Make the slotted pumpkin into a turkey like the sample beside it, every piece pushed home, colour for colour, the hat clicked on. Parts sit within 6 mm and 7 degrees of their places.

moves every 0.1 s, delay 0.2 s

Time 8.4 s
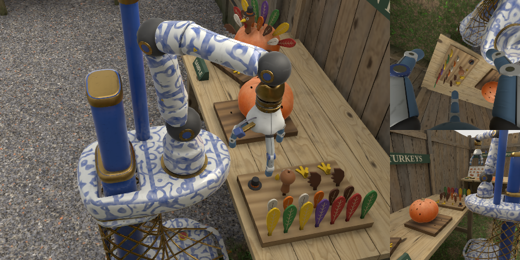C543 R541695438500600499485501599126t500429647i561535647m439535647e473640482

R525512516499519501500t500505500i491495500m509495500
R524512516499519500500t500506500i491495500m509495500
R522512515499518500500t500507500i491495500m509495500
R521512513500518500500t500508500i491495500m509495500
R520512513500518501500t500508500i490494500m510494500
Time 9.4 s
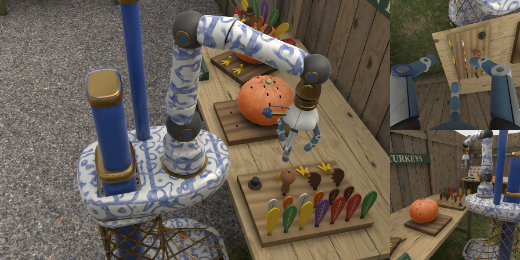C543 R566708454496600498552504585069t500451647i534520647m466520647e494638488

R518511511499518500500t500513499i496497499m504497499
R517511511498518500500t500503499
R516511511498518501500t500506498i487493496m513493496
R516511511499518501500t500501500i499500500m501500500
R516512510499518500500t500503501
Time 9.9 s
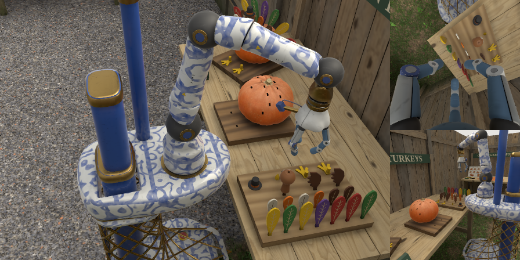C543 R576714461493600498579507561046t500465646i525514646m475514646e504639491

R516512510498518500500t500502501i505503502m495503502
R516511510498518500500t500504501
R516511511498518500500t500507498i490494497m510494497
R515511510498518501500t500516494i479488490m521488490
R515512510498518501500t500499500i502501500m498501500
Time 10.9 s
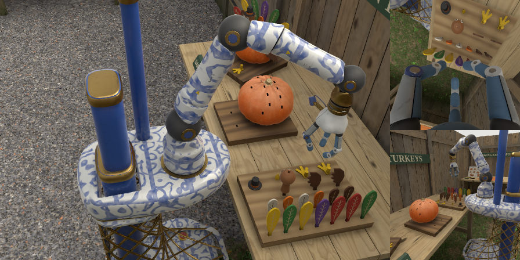C543 R593727472488599497599512495039t500472646i523514646m477514646e525646498

R516513510498518500500i501500501m499500501
R516513510498518500500
R516513511497518500500
R516513511497518500500
R516514511497518500500e518516512
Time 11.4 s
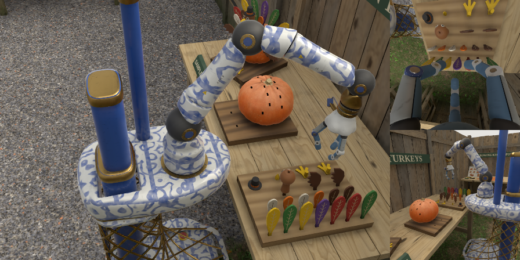C543 R602735478486599497591511461042t500472646i525514647m475514647e535652503

R516514511497518500500
R517515511497518500500
R518515511497518500500
R518516511497518500500
R517517512497518500500
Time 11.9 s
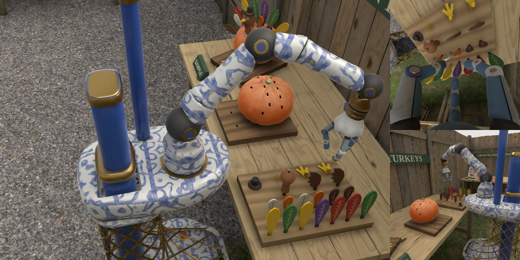C543 R611743484484599496572509431042t500472646i525514647m475514647e545661509

R518518512497518500500
R519519512497518500500
R520520513497518500500
R521523514496518500500
R521525514496517500500
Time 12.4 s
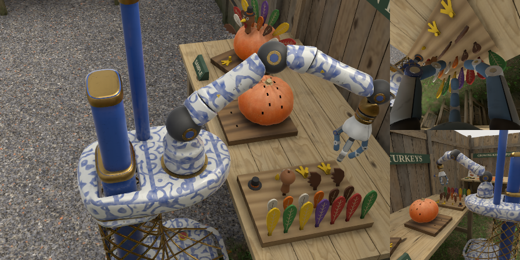C543 R622752491481598496543505410042t500472646i525514647m475514647e555674512

R519527513498513499500
R516526511499508499500
R510521507
R504514503
R501507501
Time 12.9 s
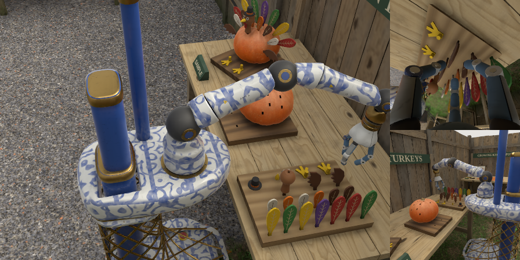C543 R632766498480598496521500402042t500472646i525514647m475514647e565690512

hold
hold
hold
hold
R496509499t500505501i494497500m506497500
R493520498t500511501i490494500m511494500
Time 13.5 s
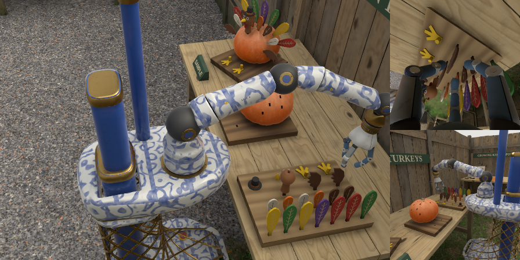C543 R632769499480598496521500402042t500472646i525514647m475514647e566693512

R493526498t500512500i489494500m511494500
R495528499t500514499i488494499m512493499
R497525499t500506498i493496497m506496497
R498518499499500500500t500514493i483490490m517490490
R498509499t500503498i497498498m504498498
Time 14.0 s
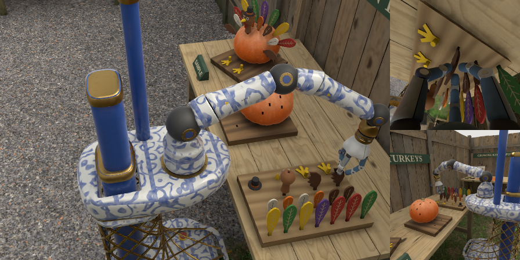C543 R630781498480598496521500402012t500486647i513508647m487507647e566695514

R499503500t500512494i489492494m512492494
Rt500522487i481486485m520485484
R500501500t500528481i473481476m527481475
R500496500t500527482i475482477m525481476
R500489500t500526483i477482479m523482478e498496503
R500480500t500524484i476484478m525483477e496492503
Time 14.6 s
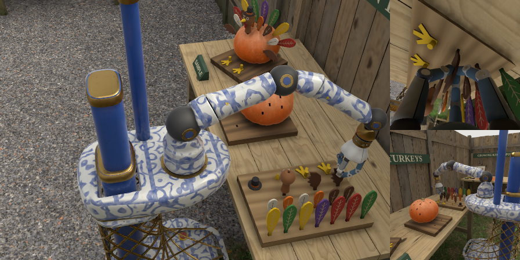C543 R629784498480598495521499402001t500489645i505505643m495505644e566697514

R500475500t500523485i476484479m524484478
R500475499t500523486i477484480m523484479
R500479500t500522486m523484480
R500488500i478485481
R500496500
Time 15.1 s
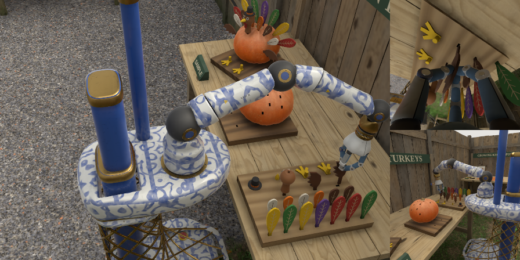C543 R629774498480598495521499402001t500489645i505505643m495505644e564692515

Rt500522487m522485481
hold
Ri478485482
Rt500521487
Ri479485482m521485482
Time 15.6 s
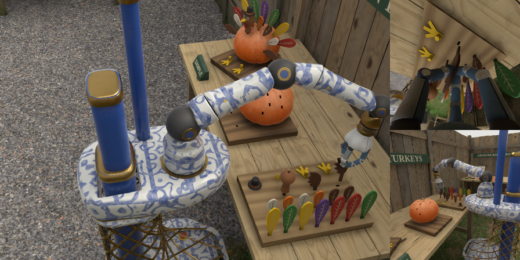C543 R629771498480598495521499402001t500490645i505506643m495506644e564691515

Ri479486483
R499498500t500520488i480486483m520486483
R498491501502498500500
R495483503504496500500i480486484
R490481506507493501500
R485483510510489501500
R482487512511488500500
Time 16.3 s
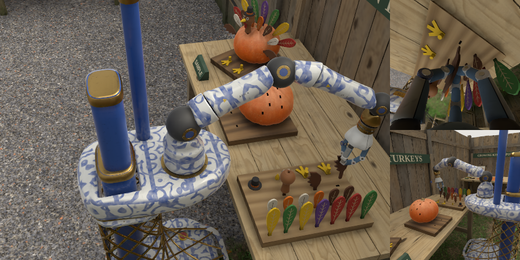C543 R628768498480598497524502403001t500490645i505506643m495506644e563688514

R481490513512487500500m520486484
R481494512513487500500t500519488
R482496511513487500500i481486484
R482497511512487499500
R483499512512487498500
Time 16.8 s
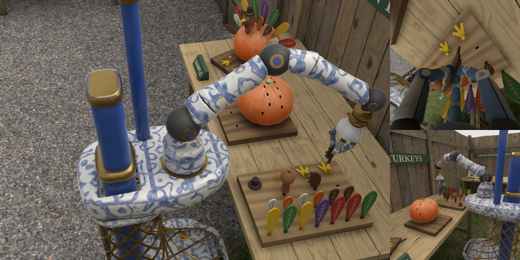C543 R619761505479597513545522413001t500489645i505506643m495506644e556675512

R484500511513487497500
R484500510513488497500
R484500510513488497500
R485501511513488496500
R485501511513488495500
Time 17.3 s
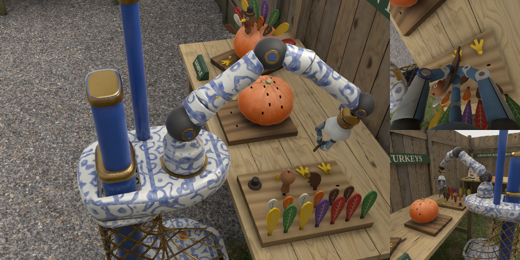C543 R609761512478593531566537434001t500489645i505506643m495506644e551668508

R484502510512488495500e496494494
R485502510512488495500
R485503511513489494500
R484503510513489493500
R484502510513489493500
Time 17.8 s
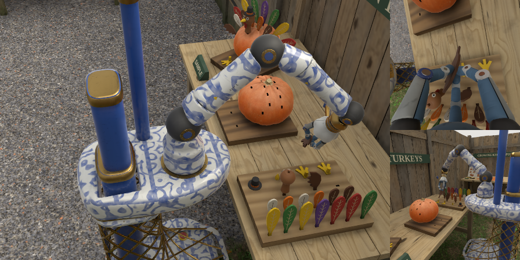C543 R601761518478586546582542462001t500489645i505506643m495506644e548664504

R485503511513490493500
R485504511512490492500
R484504511512490491500
R483504513513490491500
R483504513513491491500
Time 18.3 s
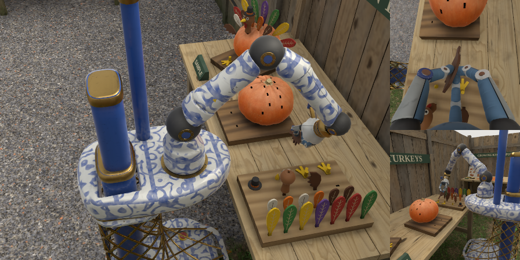C543 R592763525478576562593535489001t500489645i505506643m495506644e547661498

R483505513512491490500
R481506515512492490500
R481507516512492490500
R481507517511493490500
R482507517510494491500
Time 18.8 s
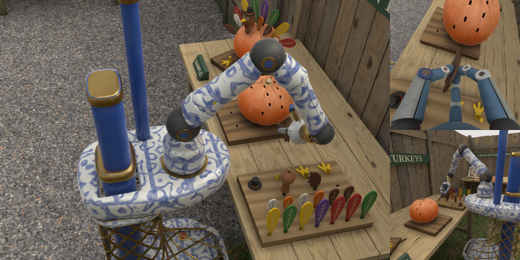C543 R583766533480564574598517512001t500489645i505506643m495506644e547661494

R486506515506496495500
R491504512
R495503508
R498501504
hold
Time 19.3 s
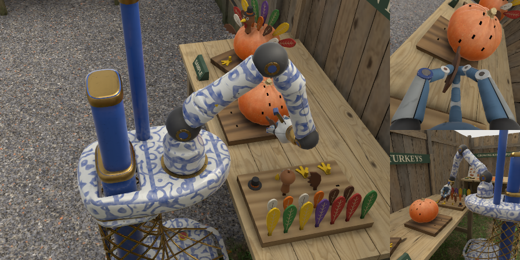C543 R575769541480555581597503522001t500489645i505506643m495506644e549663492

hold
hold
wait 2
R499500504
R498501508
R497501509501500500500
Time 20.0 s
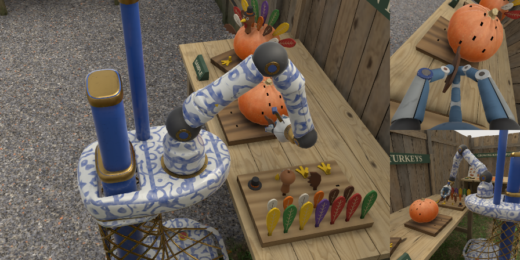C543 R574769543480555581597503522001t500489645i505506643m495506644e549663493

R497501509
R498501508
R498502507
R498502506e501501507
R499502506
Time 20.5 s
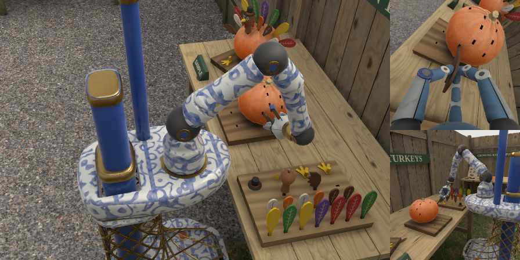C543 R573770548480555581597503522001t500489645i505506643m495506644e549663494

R499501505
R499501504
hold
hold
hold
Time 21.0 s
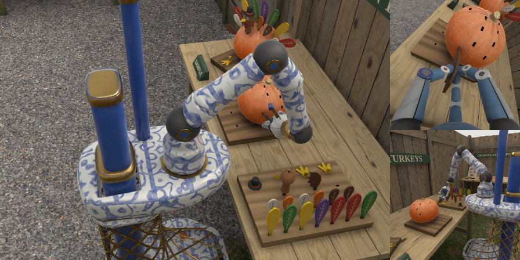C543 R572771551480554581597503523001t500489645i505506643m495506644e550664497

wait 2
R499502506
R497504512
R497504514
R497503513
R498502508
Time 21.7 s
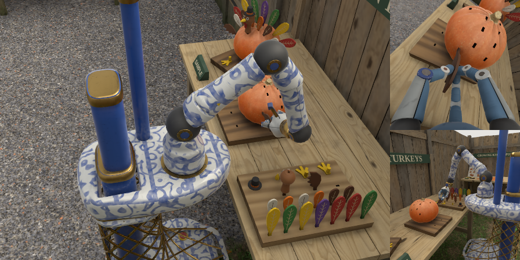C543 R572772552480554581597503523001t500489645i505506643m495506644e550664498

hold
hold
R500500501
Ri480486484m520486483
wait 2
Rt500510495i489493493m511492493
R499500502t500499500i499500500m501500500
Ri501500500m499500500
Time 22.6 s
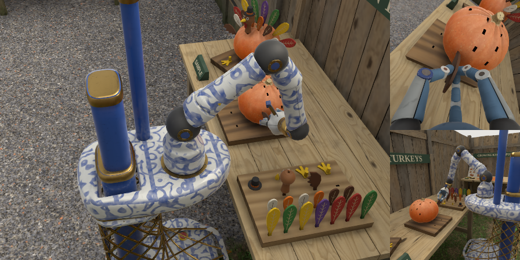C543 R571773557480554581597503522001t500490645i505506643m495506644e551665499

Rt500499500i501501500m499501500
Rt500499499i501501499m499501499
R501500499t500498499i502501499m498501499
R502496492t500490500i509504501m491504501
R504492484t500485501i514506502m486506502
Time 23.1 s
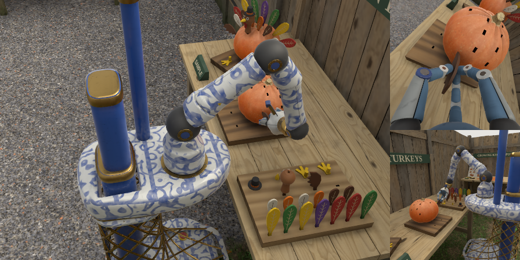C543 R571773557480554581597503523007t500487646i507507644m493507645e551665499

R505489477t500489501i514506502m487506502
R507487472i509504502m491504502
R509486469497501502500i505502501m495502501
R510488469495502505500
R512490470492505508500
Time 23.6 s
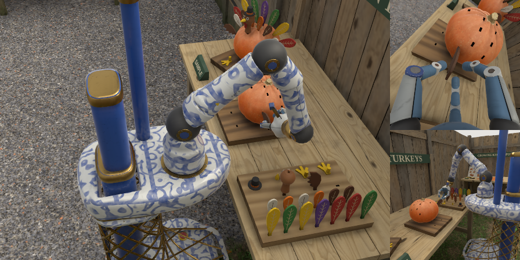C543 R573768547480555581597502522036t500473646i522513646m479513646e548662495

R513492472489507510500
R512493475487508510500
R511494477487508510500
R511495477488509510500
R511495478488509509500
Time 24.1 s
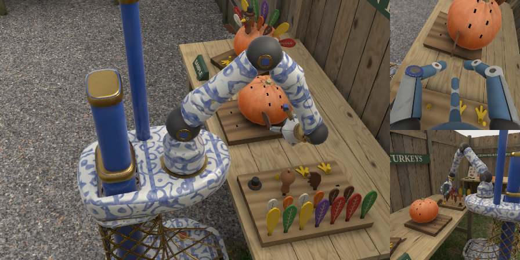C543 R579763531479565573598520510039t500473646i524514646m476514647e544658493

R510495480487510509500
R510496481487510508500
R510497481487510508500
R509497481487511508500
R509497482488511507500
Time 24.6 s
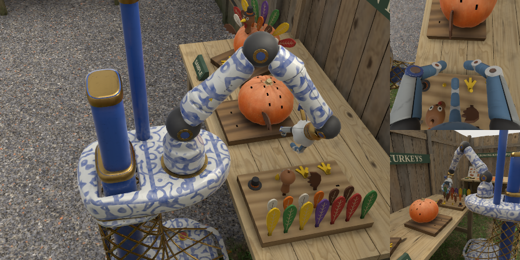C543 R585761519479577560592536486039t500473646i524514646m476514647e542656495

R509497482488511506500
R509498482487512506500
R510499482487512506500
R509499482488512505500
R509499482488512504500
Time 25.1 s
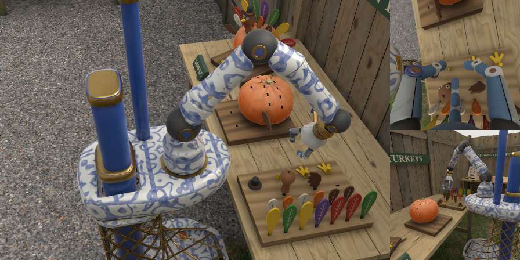C543 R590760508480587545580541457039t500473646i524514646m476514647e541656498

R509499481487512504500e503504511
R510500481487513504500
R510501482488513503500
R509501481488513502500
R510502480487513502500
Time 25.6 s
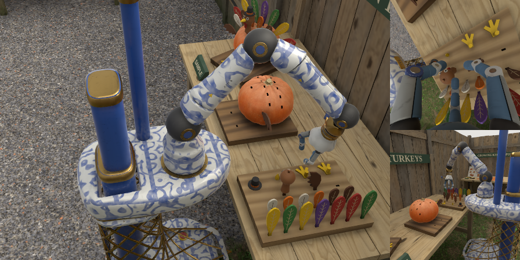C543 R595760498480593530565536433039t500473646i524514646m476514647e543658503

R510503479487513502500
R511505478488513501500
R510507477488513500500
R510511477488513499500
R510514478488513499500
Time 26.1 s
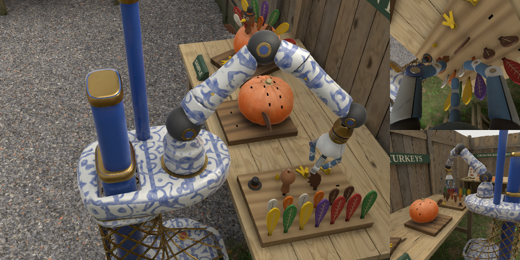C543 R601761487482597513544520412039t500473646i524514646m476514647e547663507

R508518482490510499500
R505520487494507499500
R502517493497504499500
R500512497
R499506499
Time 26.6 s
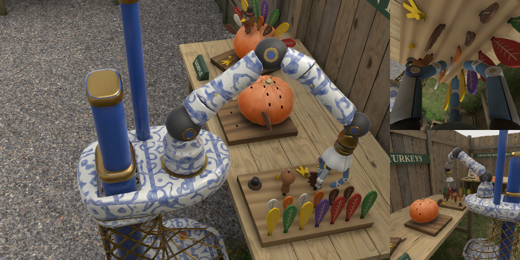C543 R606770474484599497522501402039t500473646i524514646m476514647e553670509

hold
hold
hold
hold
R500507500t500504501i496497501m505497500
R499516500t500510501i491494501m510494500
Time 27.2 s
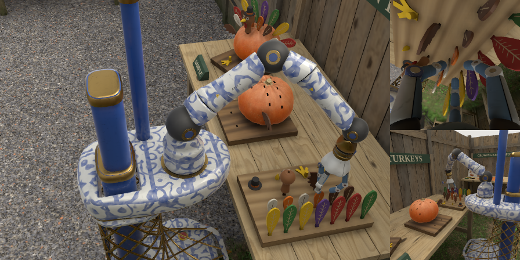C543 R606773473484599497521500402039t500473646i524514646m476514647e554671509

R498520500t500511500i490494500m511493500
R498521500t500513499i488493499m511493499
R498518500t500508497i489494495m510494495
R499513500t500501500i498499500m502499500
R499506500t500501499i498499499m501499499
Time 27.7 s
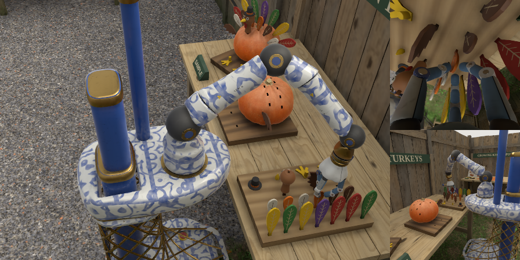C543 R605782473484599497521500402015t500485647i514508647m487508647e557675509

Rt500513494i489492493m511492493
Rt500522487i475484480m525485480
Rt500527482i471482473m529482473
R500494500t500525483i474483477m525483477
R500487499t500524484
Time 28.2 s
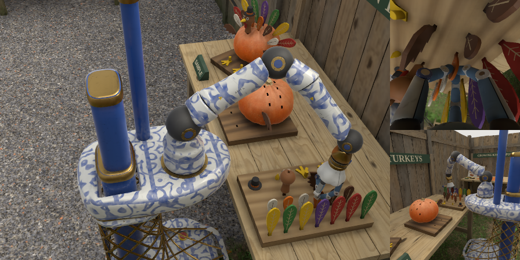C543 R605785474484599497521500402002t500489645i506505644m494505643e558677509

R500481500t500523485
R500477500m525484478e492491504
R500476500i475484478
R500479501
R500487500
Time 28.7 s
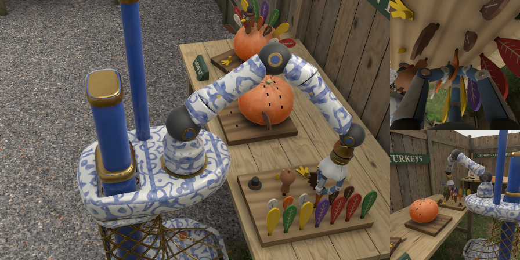C543 R605777473484599497521500402001t500489645i505505643m495505643e555673510

Ri476484478
hold
R500500500
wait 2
R500491501500499500500
R499481503500498500500
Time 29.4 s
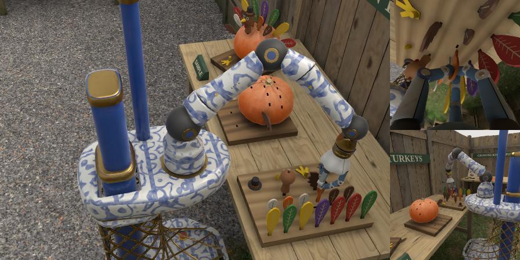C543 R605771473484599497521500402001t500489645i505505643m495505643e553670510

R497472509501495500500
R495467516501492500500
R492464525502489499500
R489464533503486499500
R488468538503483499500
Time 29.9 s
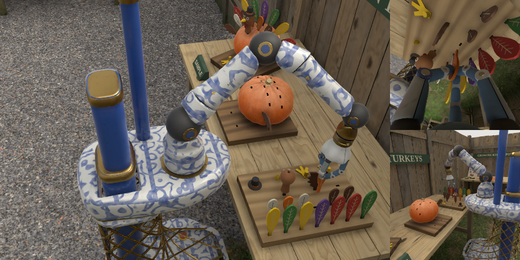C543 R604760477485599496528501404001t500489645i505505643m495505643e547664511

R488473539503483500500
R488477540503483500500
R488480540503483499500
R488482539503482499500
R488484538503482499500
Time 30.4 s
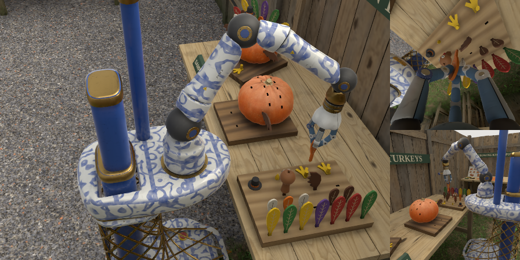C543 R598744498488599497556504417001t500489645i505505643m495505643e531652514

R489486538503483499500
R489488537502483499500
R489489538502483499500
R488489538502483499500
R488490539502483499500
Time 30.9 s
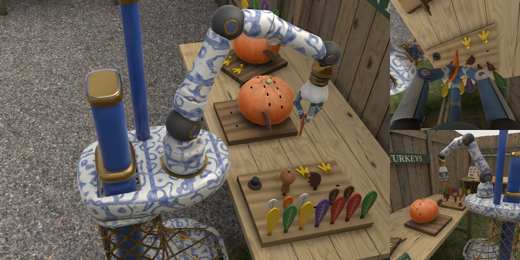C543 R591735519492600498580505441001t500489645i505505643m495505643e520647514

R488491539502482499500
R488492540502482499500
R487493541502483499500e492500509
R487493543502483498500
R486494545502483498500
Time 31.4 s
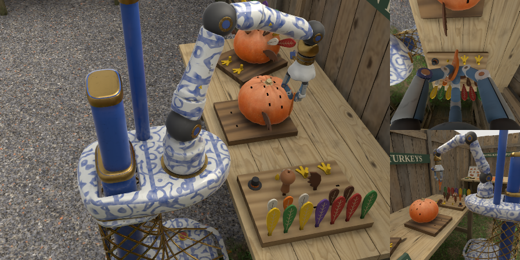C543 R585730541495600499596504471001t500489645i505505643m495505643e514645516

R486496546502483499500
R486498547502483499500
R485500549502484499500
R485502547501486498500
R487506542501490499500
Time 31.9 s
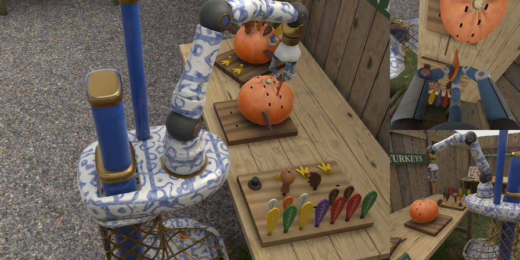C543 R577727566498600500600502503001t500489645i505505643m495505643e512647522

R490509534501495500500
R495510521501498500500
R497509510
R498505503
R500502501
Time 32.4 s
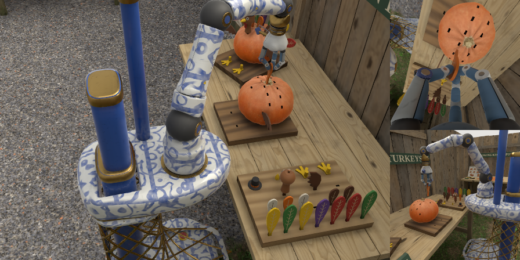C543 R571731586500600501598500519001t500489645i505505643m495505643e513652532

hold
R500500500
hold
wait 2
R500504503
R499508505m524484479
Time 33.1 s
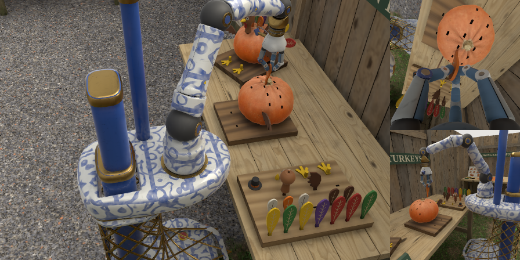C543 R571732587500600502598500519001t500489645i505505643m495505643e513652532

R499508505
R499506502
R500506501
R500506501
R500506501
